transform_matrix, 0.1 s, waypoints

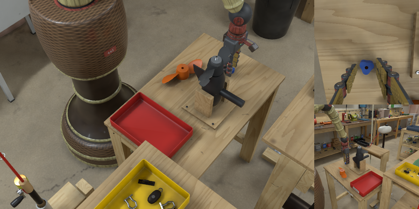R 571 336 33, 0 0 -100, 11 -99 0, 46. Camera 1144 -529 1162, -46 37 -81, 67 74 -4
matrix: 0.994 0.109 0.002 0.571 0.109 -0.994 0.003 0.336 0.002 -0.003 -1.000 0.033; gripper: 0.046

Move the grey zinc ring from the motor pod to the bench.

matrix: 0.994 0.105 0.005 0.567 0.105 -0.994 0.003 0.332 0.005 -0.003 -1.000 0.085
